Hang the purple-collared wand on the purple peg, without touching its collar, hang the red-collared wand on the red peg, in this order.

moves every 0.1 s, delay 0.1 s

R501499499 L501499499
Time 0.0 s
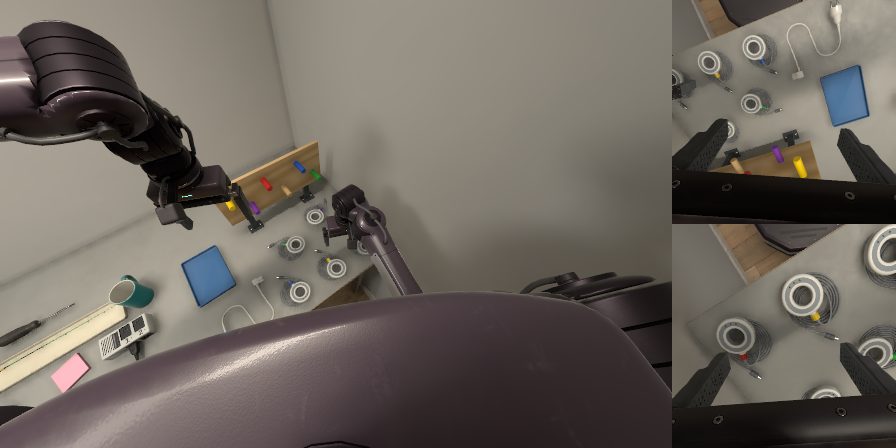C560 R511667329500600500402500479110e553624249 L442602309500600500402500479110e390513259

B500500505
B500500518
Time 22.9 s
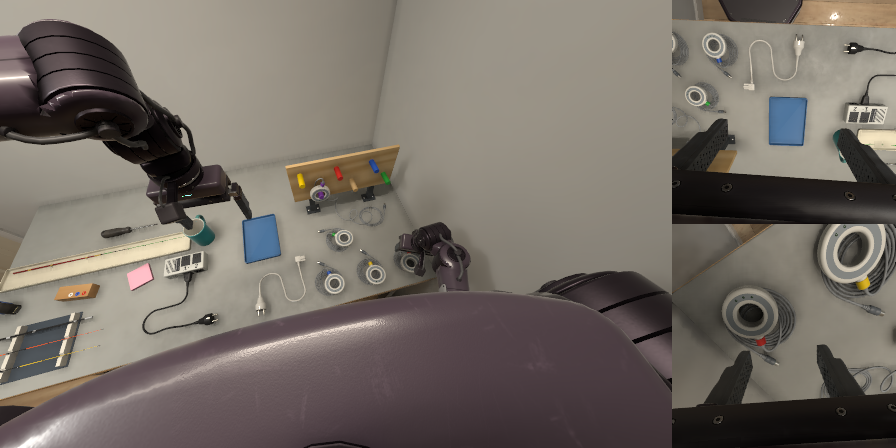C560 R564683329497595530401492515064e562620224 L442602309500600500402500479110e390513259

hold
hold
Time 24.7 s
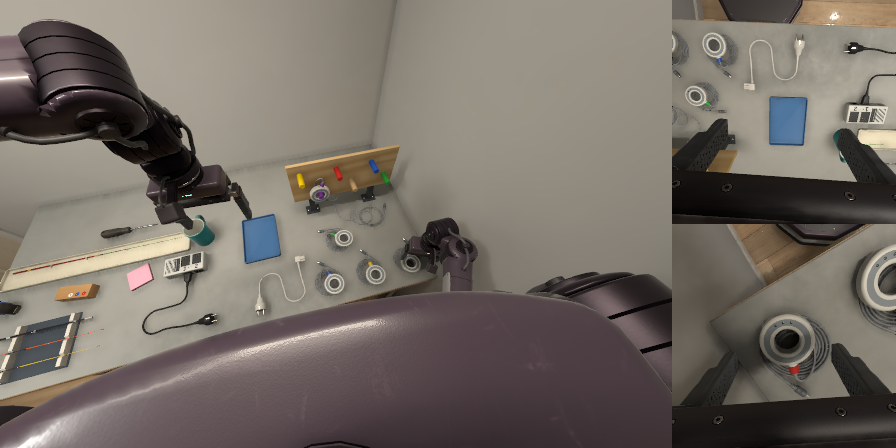C560 R575691321500600500401500516093e557623235 L442602309500600500402500479110e390513259

R501504500
R501509500
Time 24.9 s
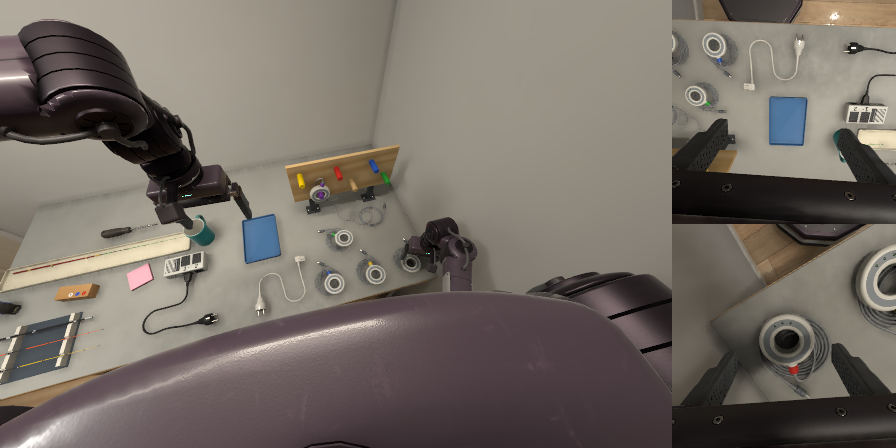C560 R575691321500600500401500517093e557623235 L442602309500600500402500479110e390513259

R500518503500501500500
R499525505
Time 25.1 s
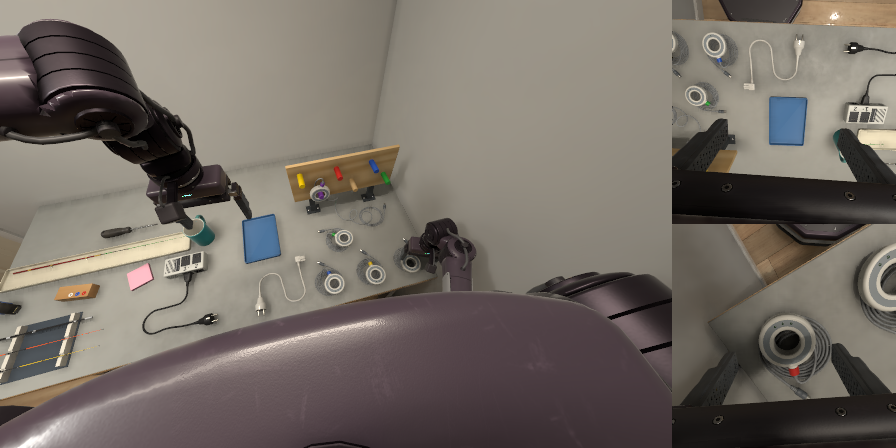C560 R575694321500600500401500517093e560623236 L442602309500600500402500479110e390513259

R499528504
R500526501
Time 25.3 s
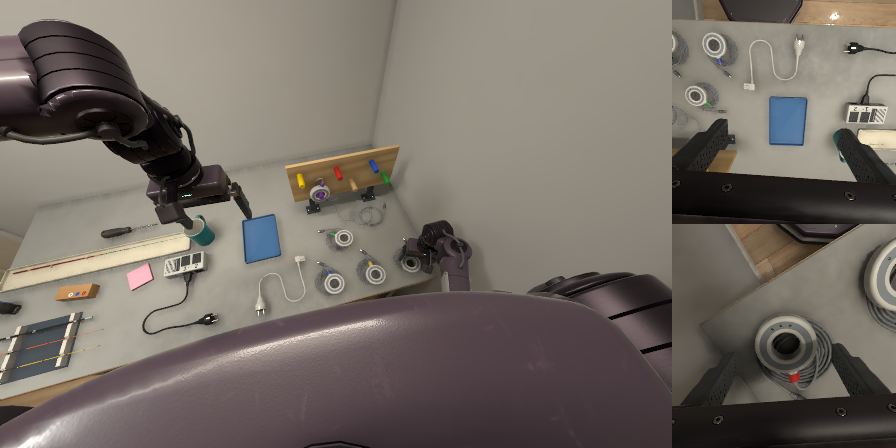C560 R575700323500600500402500517093e563623238 L442602309500600500402500479110e390513259

R500519499
R500511499
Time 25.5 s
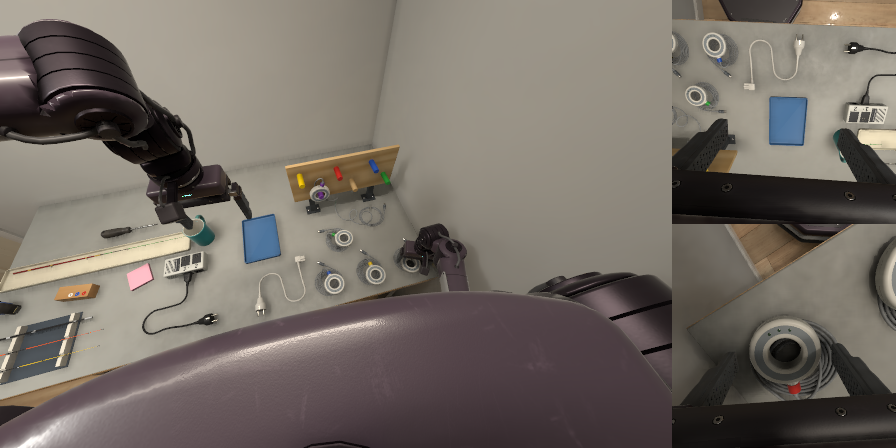C560 R575706323500600500402500518093e565623239 L442602309500600500402500479110e390513259

R500505499
hold
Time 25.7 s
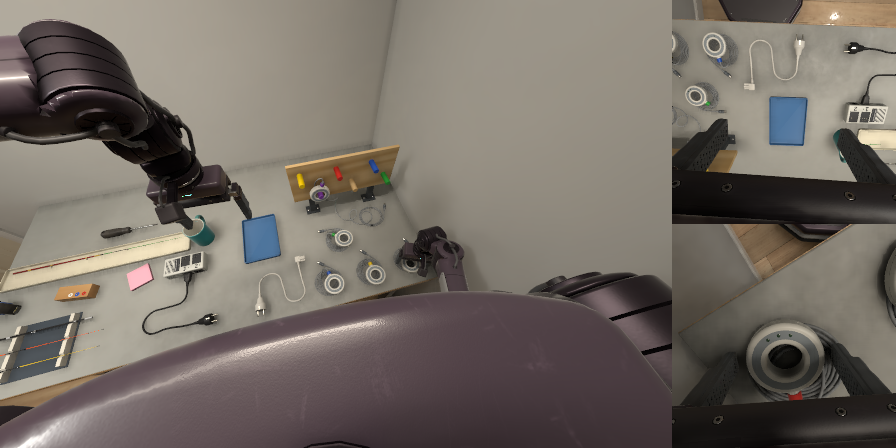C560 R575708323500600500402500517093e566623239 L442602309500600500402500479110e390513259

R500500499
hold
R500499499500500499460
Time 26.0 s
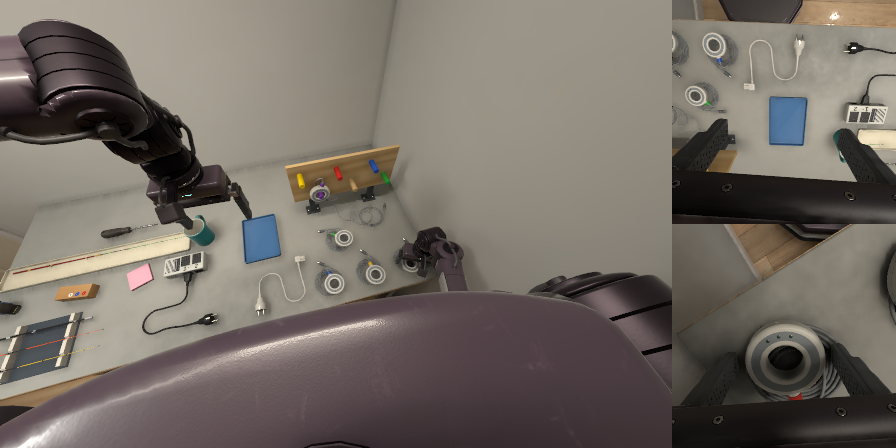C560 R575708323500600500402500517093e566623239 L442602309500600500402500479110e390513259

R500499499500500499460
R500499499500500500460
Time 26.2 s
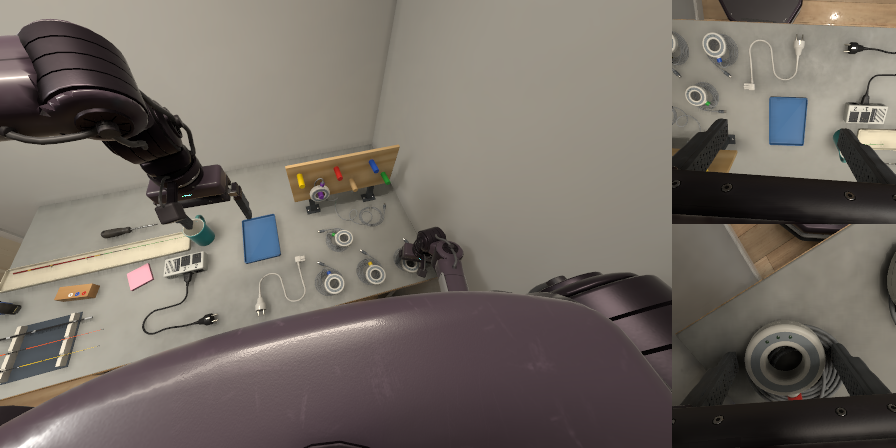C560 R575708323501600500402501518093e566623239 L442602309500600500402500479110e390513259

hold
hold
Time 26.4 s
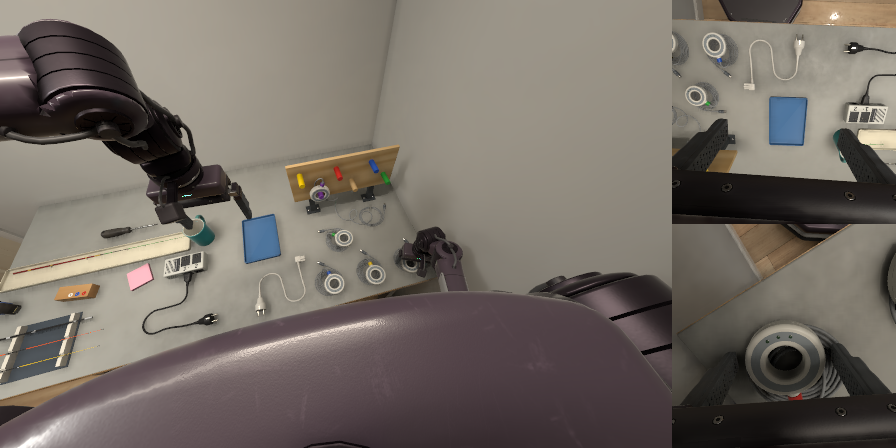C560 R575708323501600500402500518085e566623239 L442602309500600500402500479110e390513259

R500500499500500500460
R500500499500500500490
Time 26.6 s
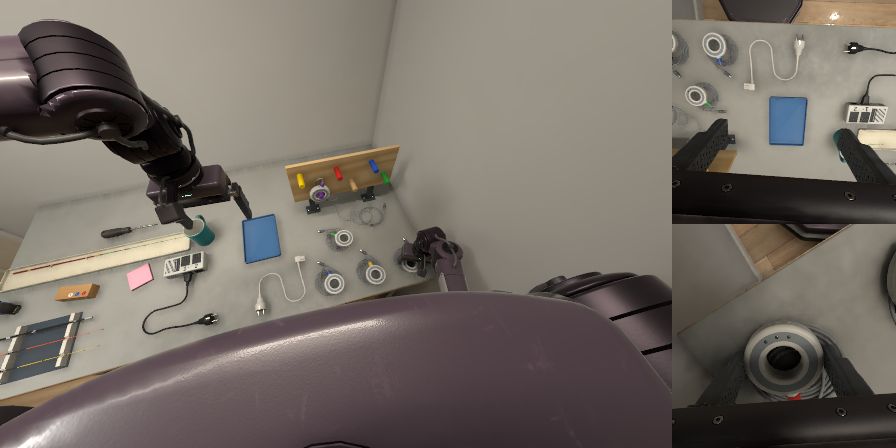C560 R575708323501600500402501518074e566623239 L442602309500600500402500479110e390513259

R500500499500500500490
R500499499500500500490
R500493499
R498485500501500500500
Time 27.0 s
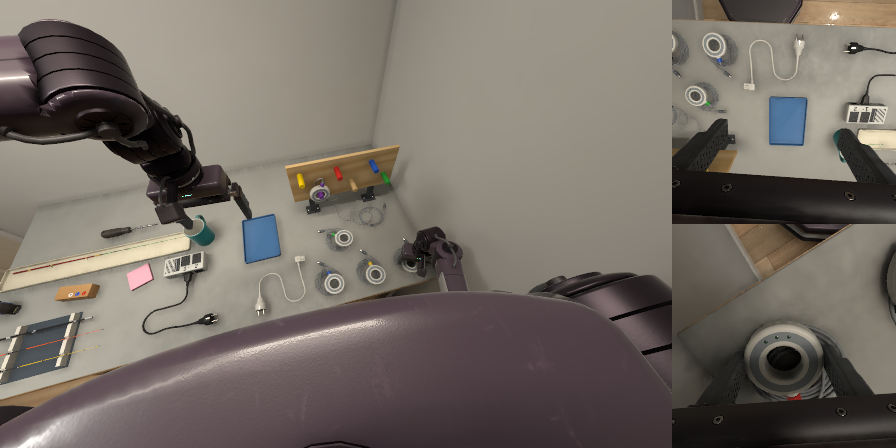C560 R575708323501600500402501518074e566623239 L442602309500600500402500479110e390513259

R494472502503500500500
R488461504506500501500
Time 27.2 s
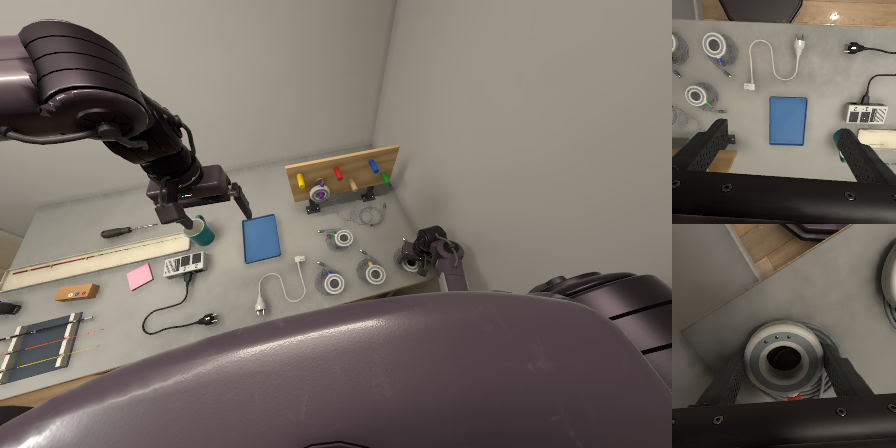C560 R574704323501600501402500518074e564623237 L441602309500600500402500479110e390513259

R483460507511500502500
R480465509516500502500
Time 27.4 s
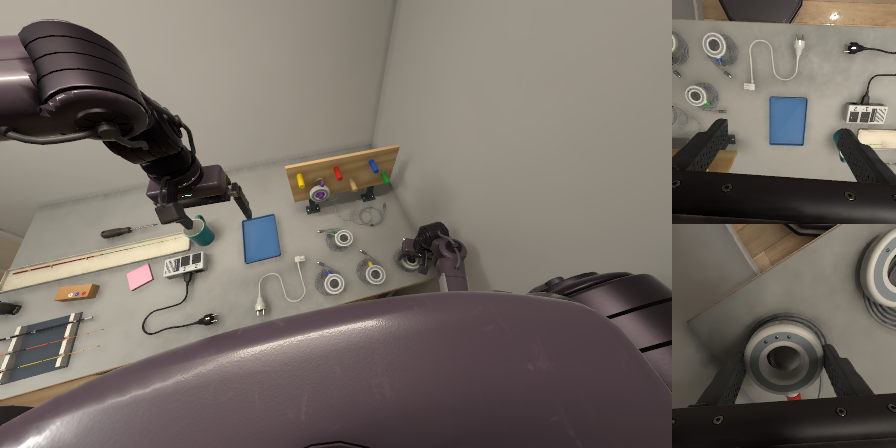C560 R572697324500600505402499517074e562623235 L441602309500600500402500479110e390513259

R477470511518500502500
R476473513519500503500
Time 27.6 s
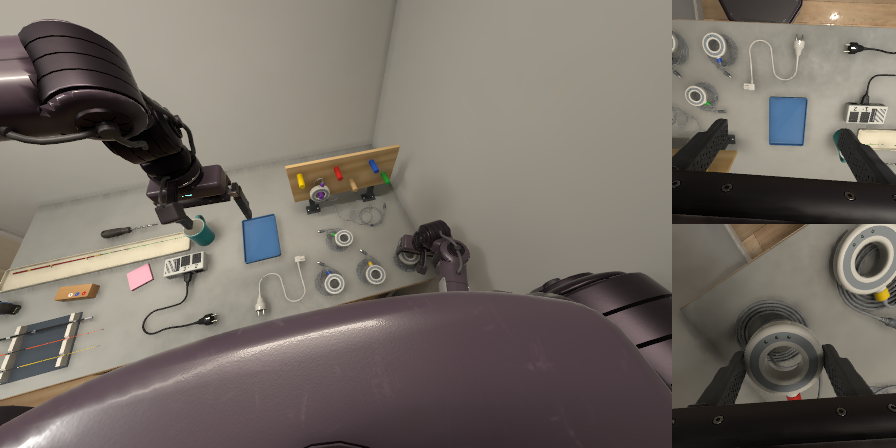C560 R568689326499599516402496517074e560622230 L442602309500600500402500479110e390513259

R474474514519500504500e515492478
R472474514519500504500e518491481
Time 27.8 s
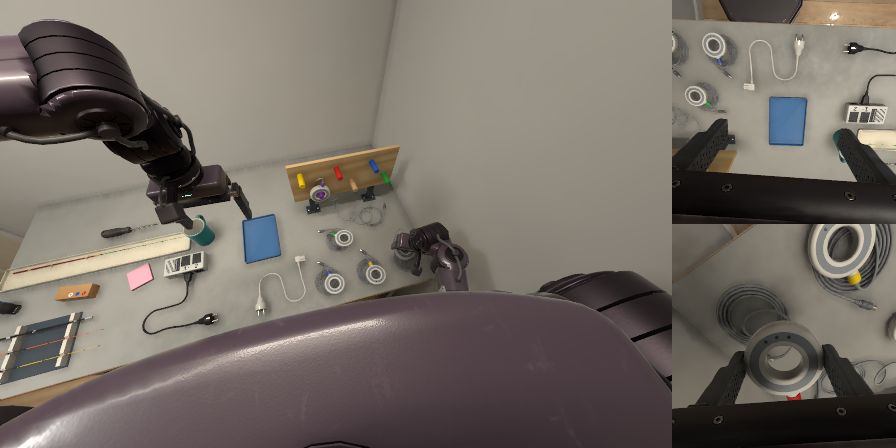C560 R563683329497595530402492516074e562620224 L442602309500600500402500479110e390513259

R470476514519499504500
R468477515519499504500
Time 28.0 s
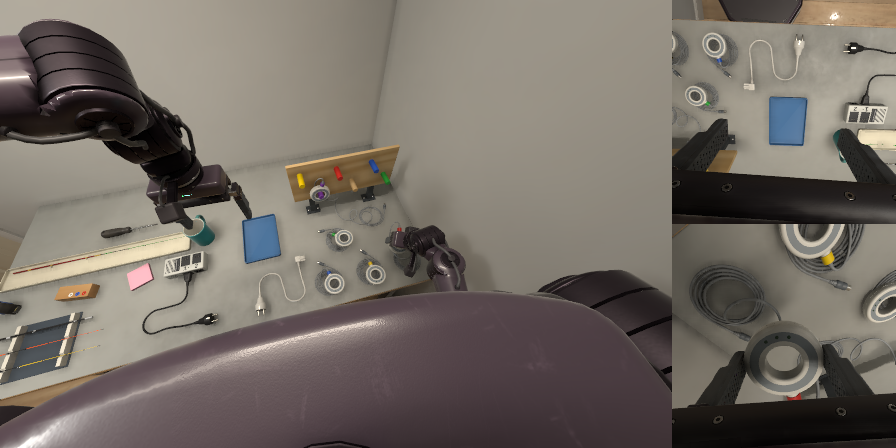C560 R554676334493588547402485514074e567617218 L441602309500600500402500479110e390513259

R467478516519500504500
R467478516519500505500
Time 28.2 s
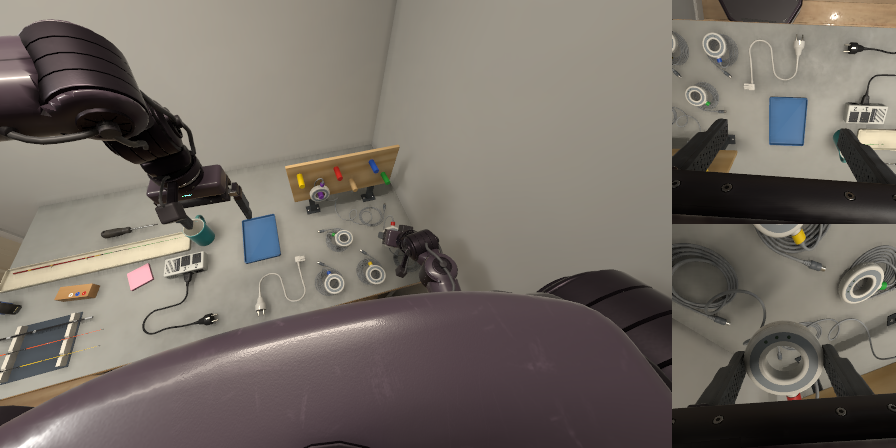C560 R547671337490580559403480511074e569616216 L441602309500600500402500479110e390513259

R467479517519499505500
R467480517518499505500
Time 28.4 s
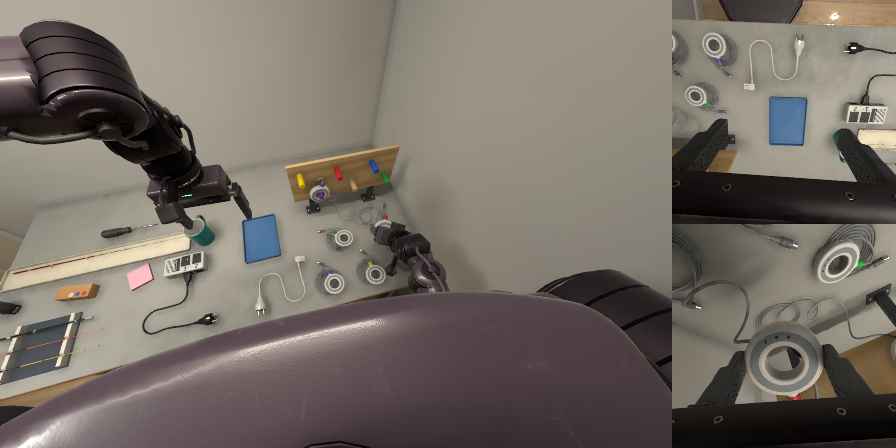C560 R540667341487571570403475508074e568616215 L442602309500600500402500479110e390513259

R468481517518499505500
R468482518519499506500
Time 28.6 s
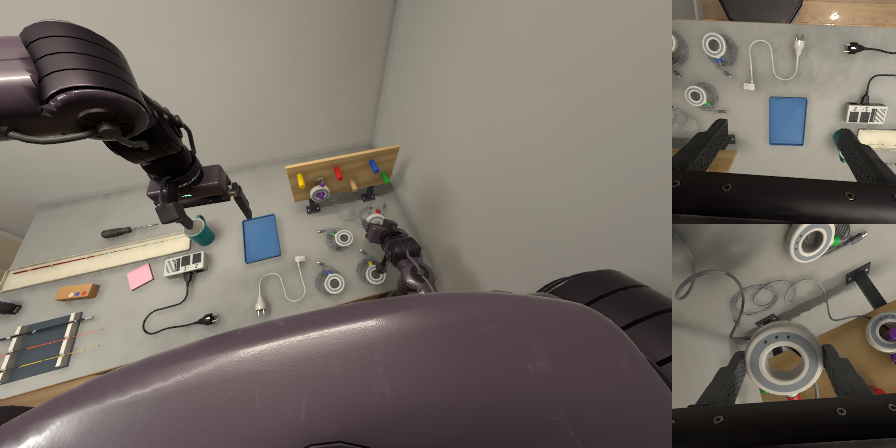C560 R533662345485560578404471504074e565617216 L442602309500600500402500479110e390513259

R469484518519499506500
R470485518518499506500
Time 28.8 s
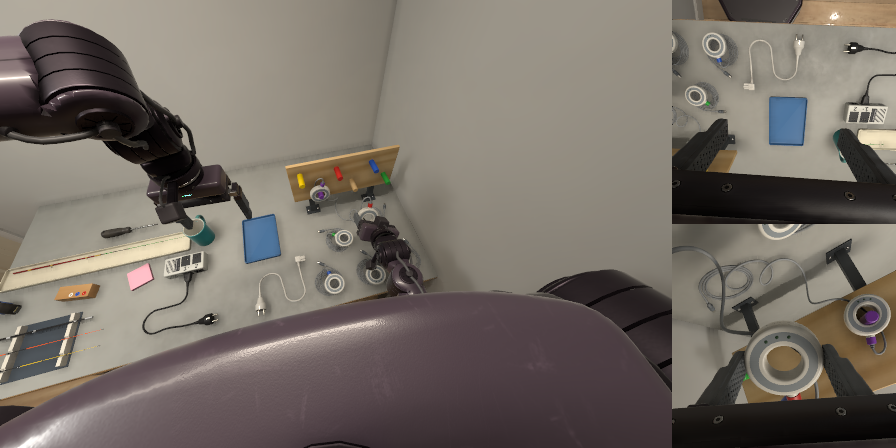C560 R527660348482551584405468500074e564617217 L442602309500600500402500479110e390513259

R472485518518499506500
R474486518518498506500
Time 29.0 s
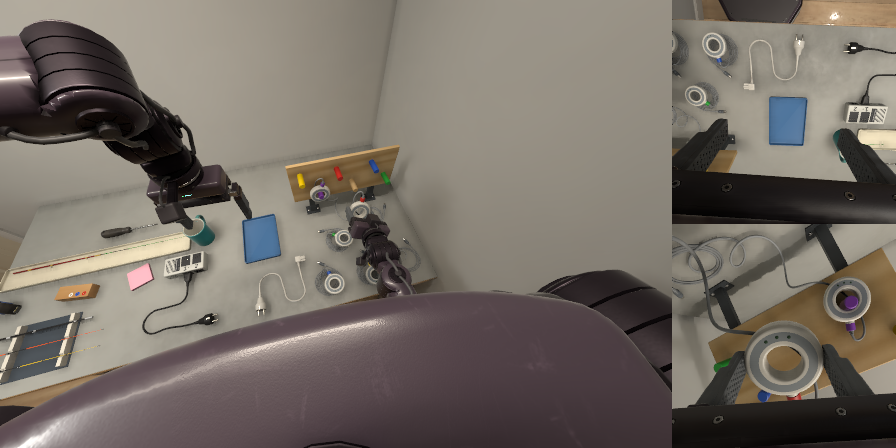C560 R519656354479535591407463493074e560619221 L442602309500600500402500479110e390513259

R475487520516498506500
R477489521514498506500
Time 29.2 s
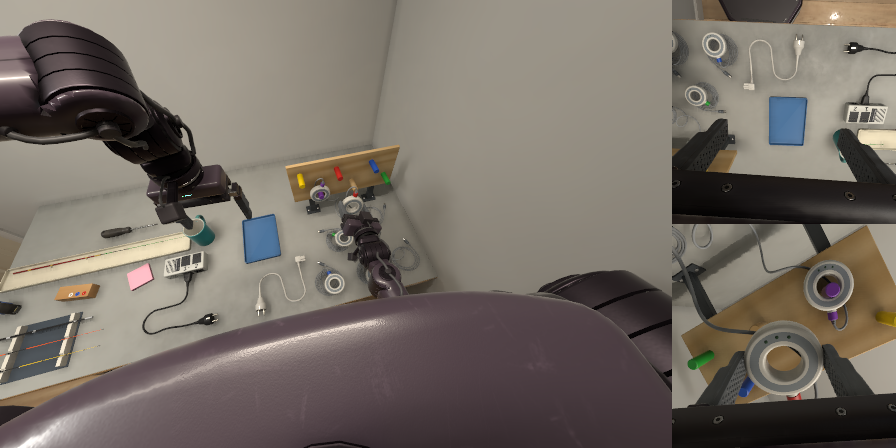C560 R513653358477521595409461486074e558621225 L442602309500600500402500479110e390513259

R483492518509499504500
R489495512504499502500
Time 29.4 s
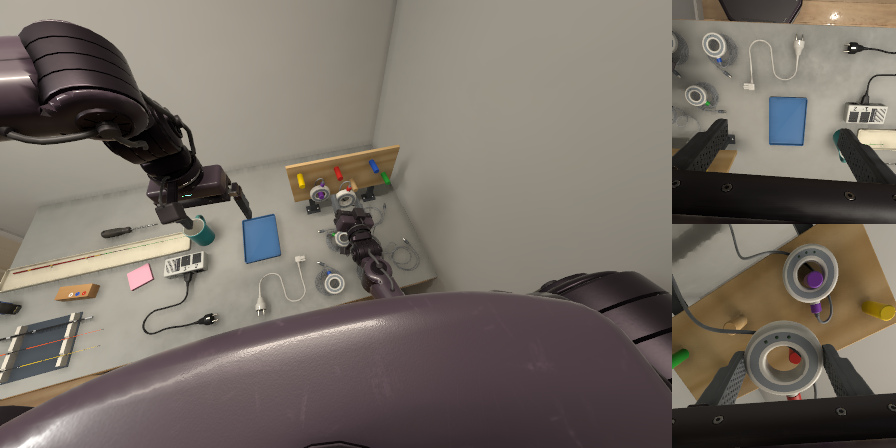C560 R508651363475511596411458482074e555622230 L442602309500600500402500479110e390513259

R495497505
R500499500
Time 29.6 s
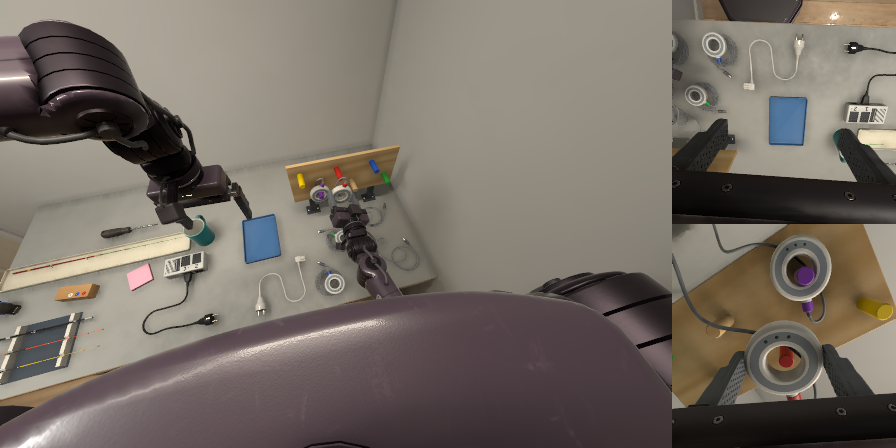C560 R506650365474509596411458480074e555622231 L442602309500600500402500479110e391513259

hold
hold
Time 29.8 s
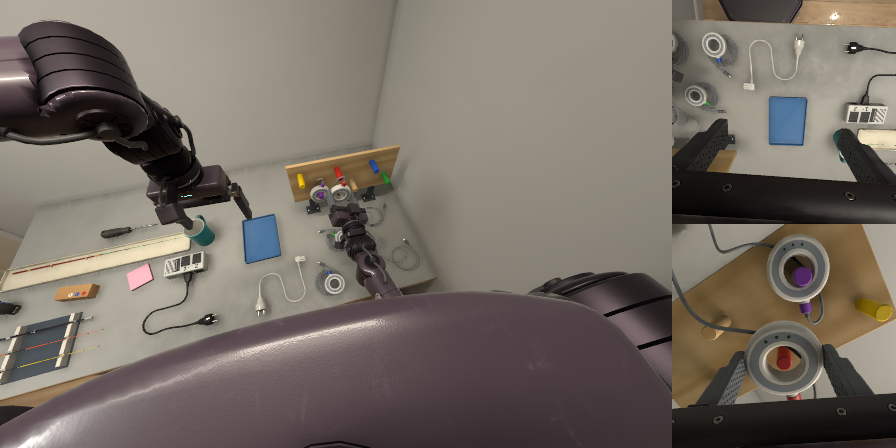C560 R506650365474509596412458480074e555622232 L442602309500600500402500479110e390513259

hold
hold
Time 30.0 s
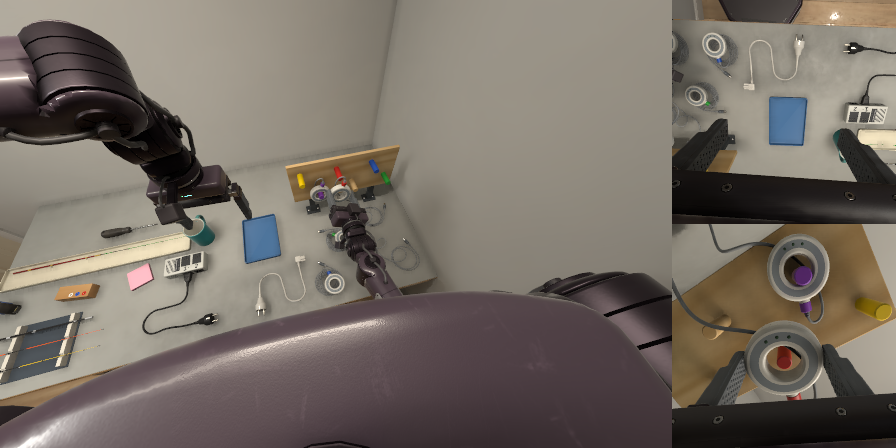C560 R506650365474509596412458480074e554622232 L442602309500600500402500479110e390513259

R501499500
hold
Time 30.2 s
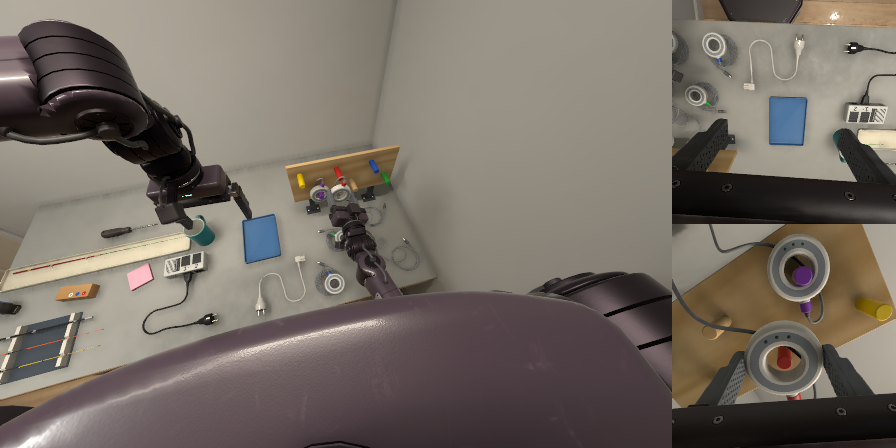C560 R506650365474509596412458480074e555622232 L442602309500600500402500479110e390513259

R502499499
hold
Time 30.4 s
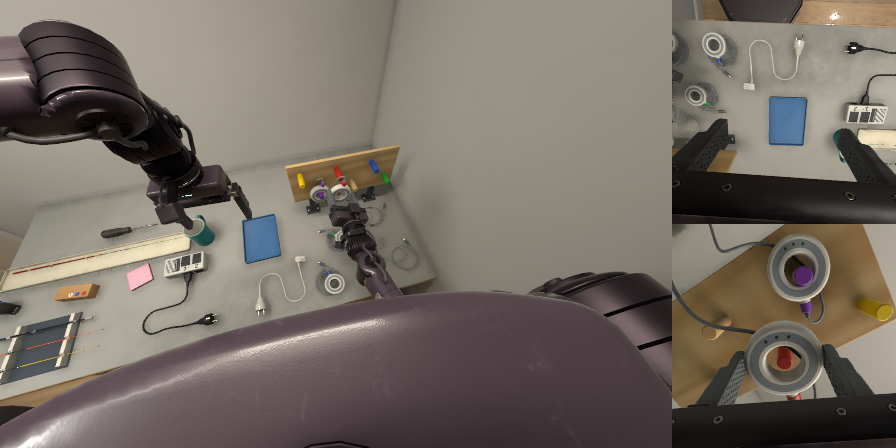C560 R506650366474509596412458480074e555622232 L442602309500600500402500479110e390513259

hold
hold
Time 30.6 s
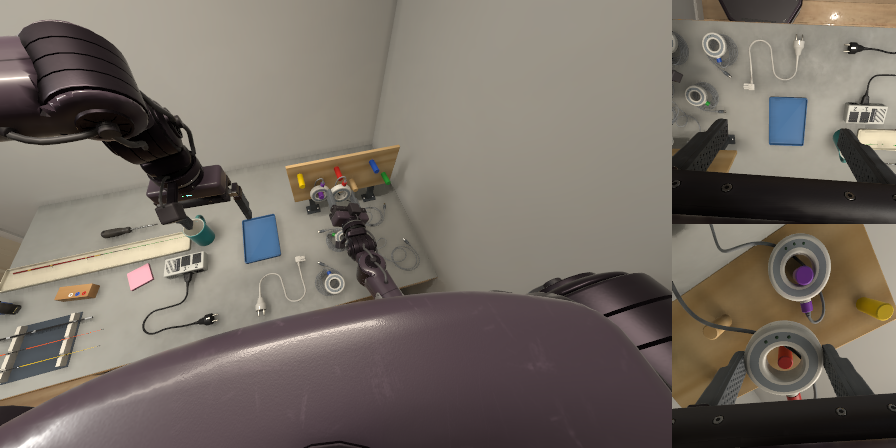C560 R506650366474509596412458480074e555622232 L442602309500600500402500479110e390513259

R500495502
R498490506501501500500
R497490512
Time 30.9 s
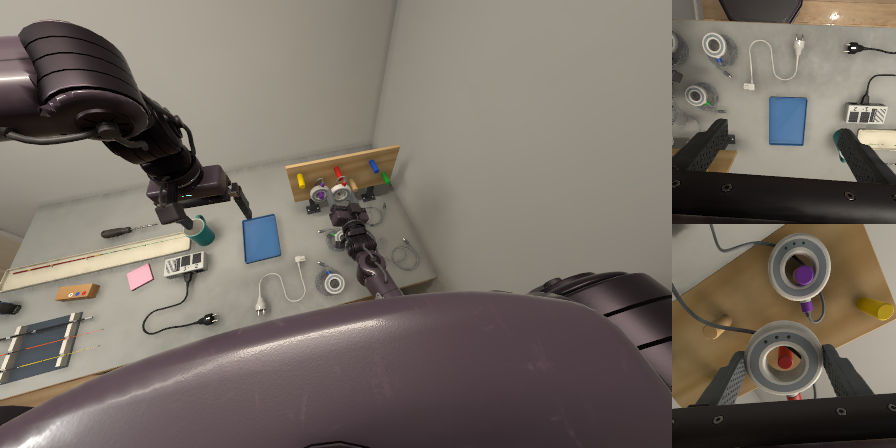C560 R506649367474509596411458480074e554622233 L442602309500600500402500479110e390513259

R498492516
R501493517
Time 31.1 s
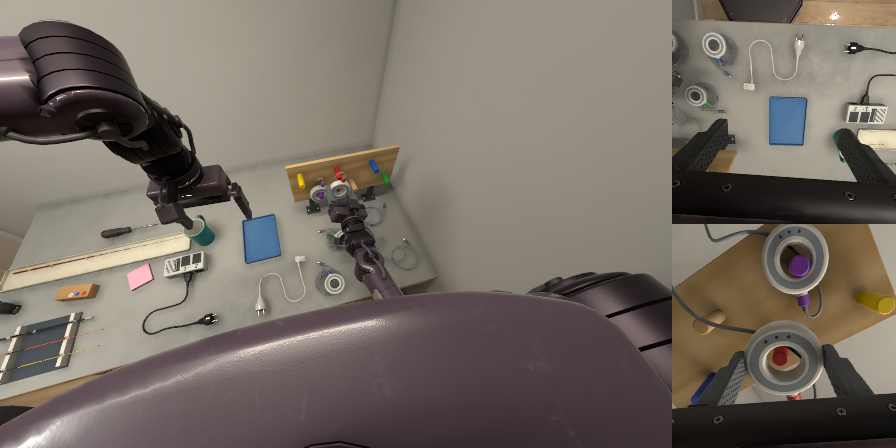C560 R505647370475508596411458481074e553623236 L442602309500600500402500479110e390513259

R504494516
R505496515
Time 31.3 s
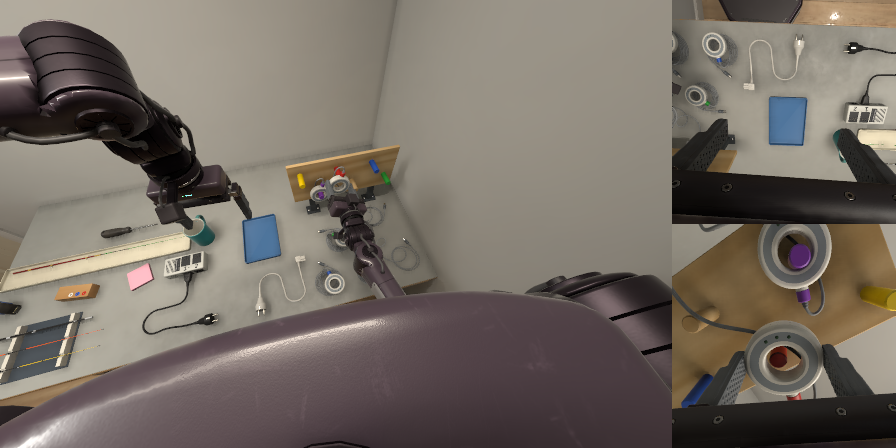C560 R505646374475508596411458481074e553623239 L442602309500600500402500479110e391513259

R503496516
R499499515
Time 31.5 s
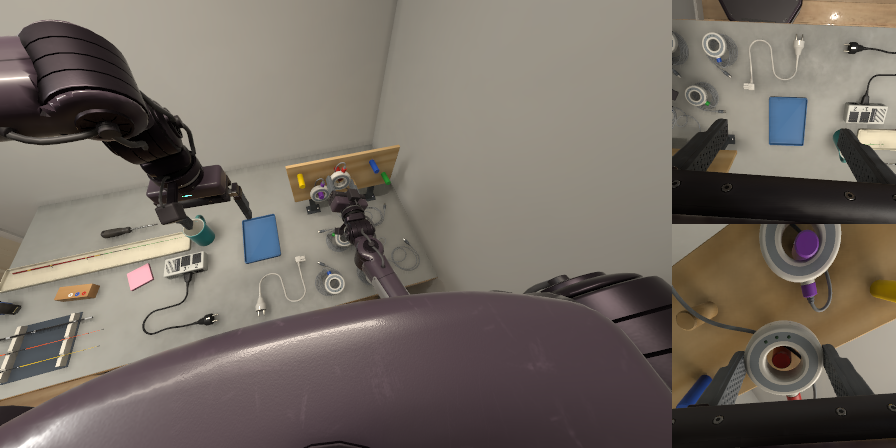C560 R506645377475509596411458481074e552623242 L442602309500600500402500479110e390513259

R497501514
R498504510
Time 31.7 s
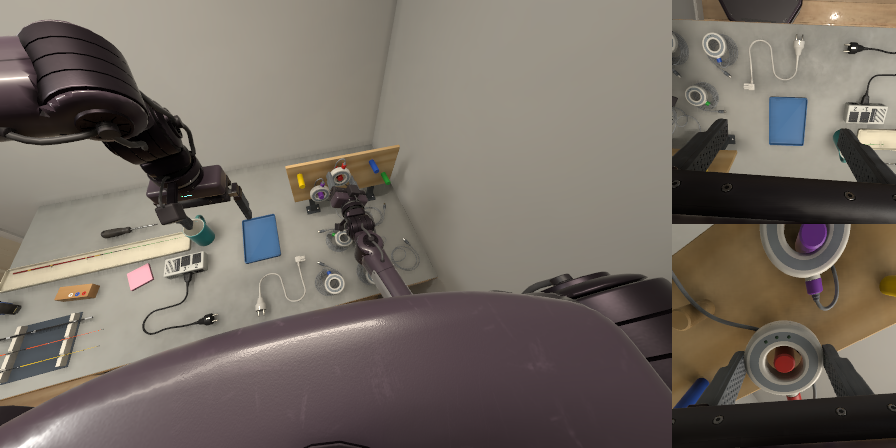C560 R505645381475508596411458481074e551623245 L442602309500600500402500479110e390513259

R499505505
R501504501
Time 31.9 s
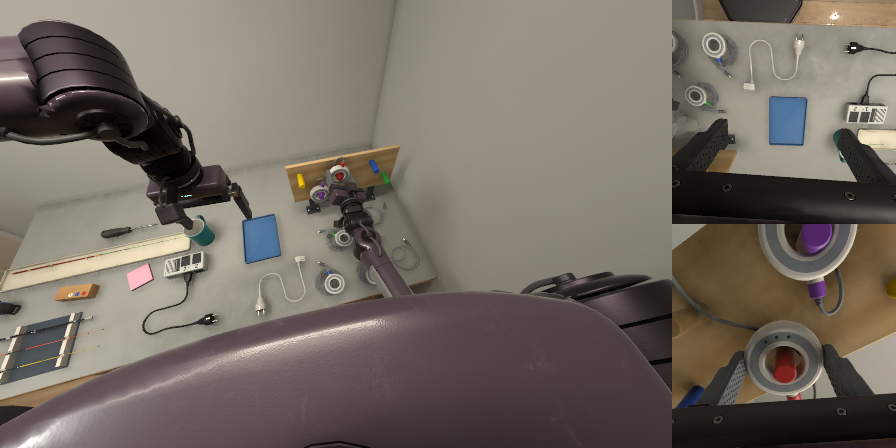C560 R505647383475508596411458481074e551623247 L442602309500600500402500479110e391513258

hold
hold
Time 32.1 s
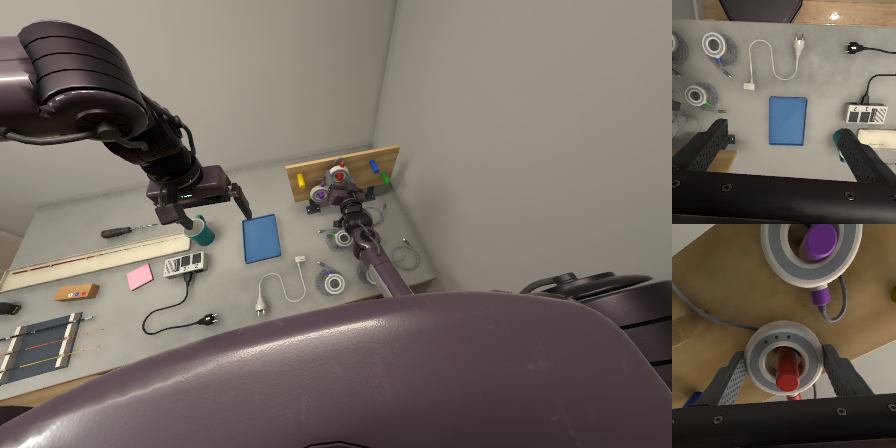C560 R505647383475508596411458481074e551623247 L442602309500600500402500479110e391513258

R501499499
hold
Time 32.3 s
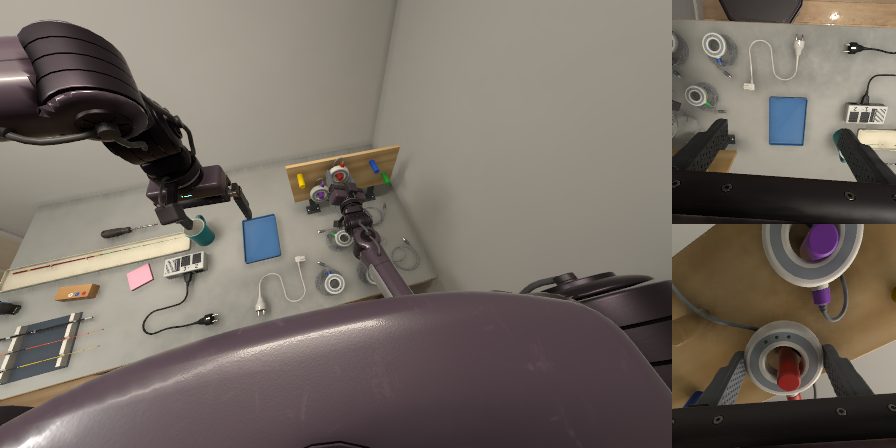C560 R505647383475508596411458481074e551623247 L442602309500600500402500479110e390513259

R500499499500500500519
hold
R501499499
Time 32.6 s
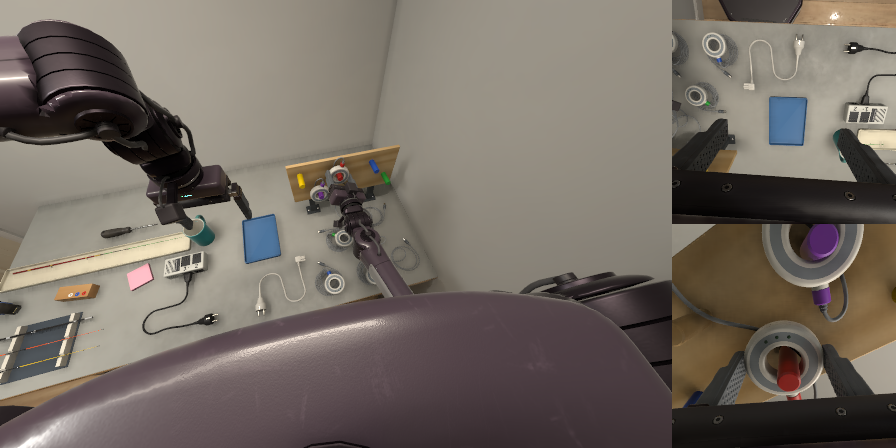C560 R505647383475509596411458481074e551623247 L442602309500600500402500479110e390513259

hold
hold
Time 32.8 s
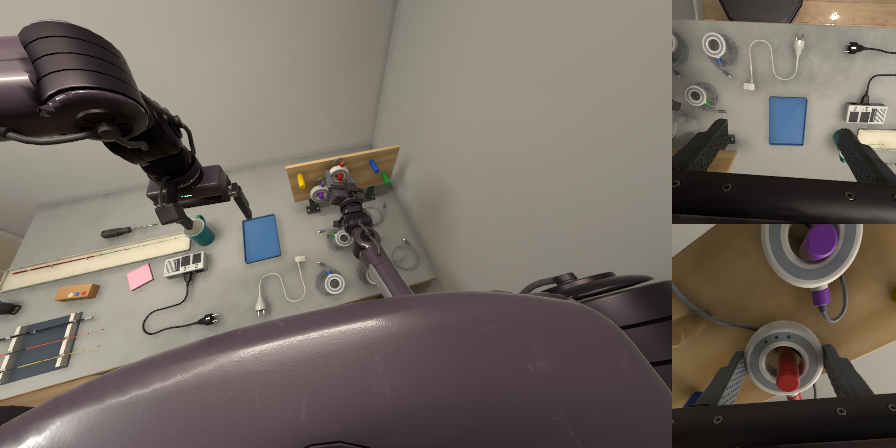C560 R505647383475509596411458481083e551623247 L442602309500600500402500479110e390513259

hold
R501499498
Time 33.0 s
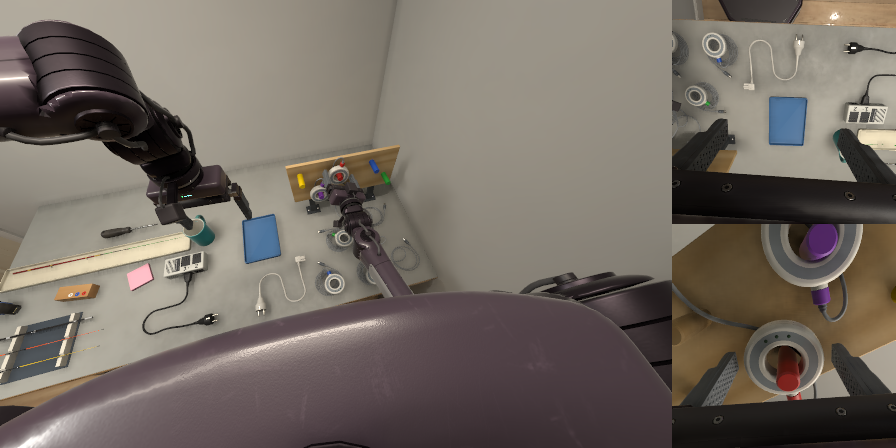C560 R505647383475509596411458481093e551623247 L442602309500600500402500479110e390513259

R502499494
R504499488
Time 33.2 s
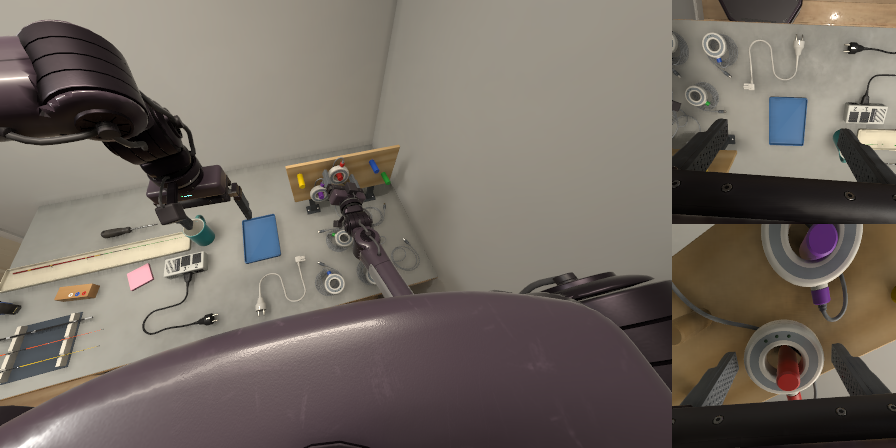C560 R505647383475509596411458481093e551623246 L442602309500600500402500479110e390513259

R507497478
R509496468
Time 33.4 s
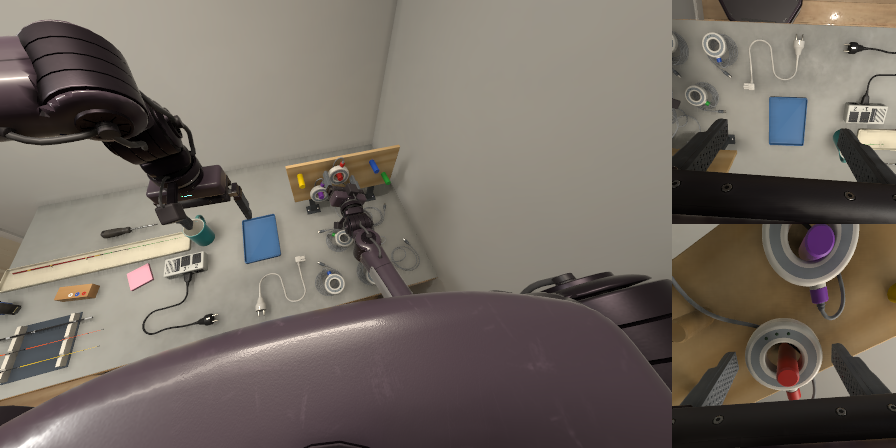C560 R506647380475509596411458481093e552623242 L442602309500600500402500479110e391513258

R511496460
R511496456
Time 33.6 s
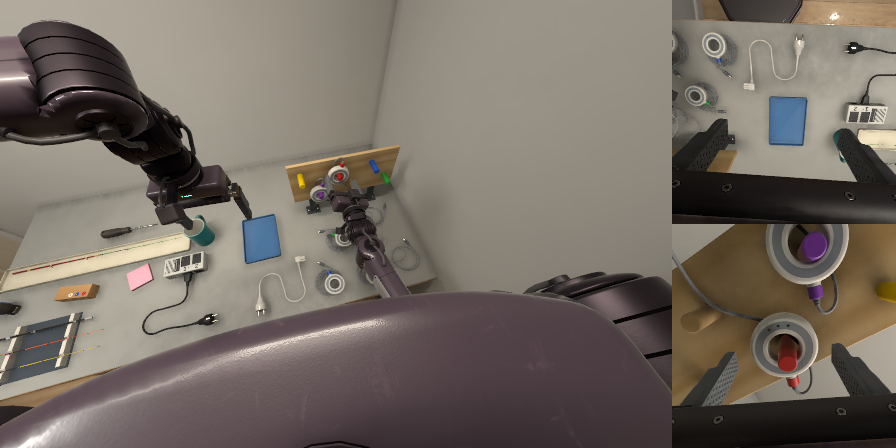C560 R508646372475509596411458481093e555622234 L442602309500600500402500479110e390513258

R511496459
R510496466
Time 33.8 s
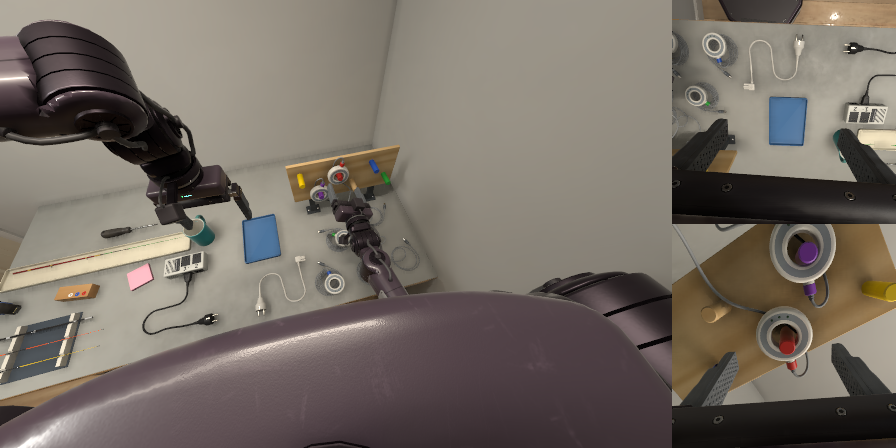C560 R510646365475509596411458481093e556622229 L442602309500600500402500479110e390513259

R507497477
R504498486
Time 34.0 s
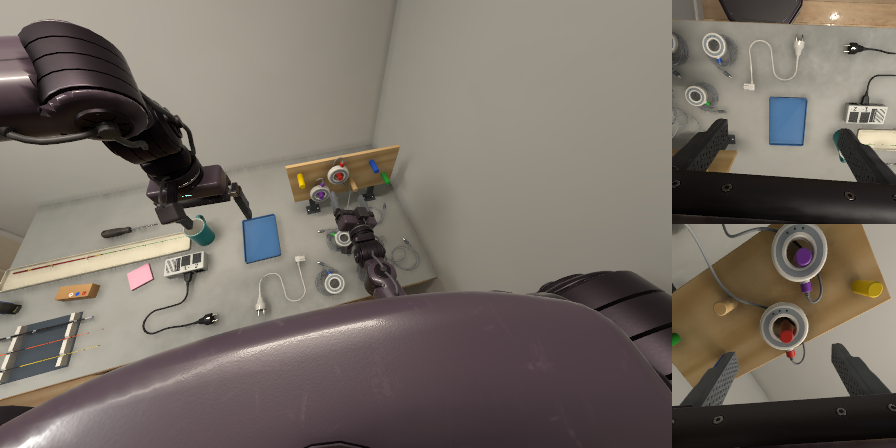C560 R512645356475509596411458481093e559619221 L442602309500600500402500479110e390514259

R502499493
hold
